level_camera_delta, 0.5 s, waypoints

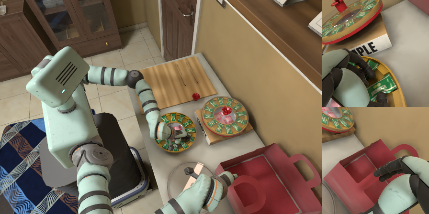R 169 715 143, 0 100 0, 88 0 47, 78, tips 13 -6 104, 18 84 105, 3 85 105. L 69 909 369, 18 95 -26, -82 0 -58, 17, tips 14 -18 90, 14 -60 92, 6 -37 61. Base. Camera 955, -4 84 55, 100 5 0

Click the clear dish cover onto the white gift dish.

R451605519500470500467t500516500i500487500m500487500 L511472585509511506500t500500500i500500500m500500501 B500500500
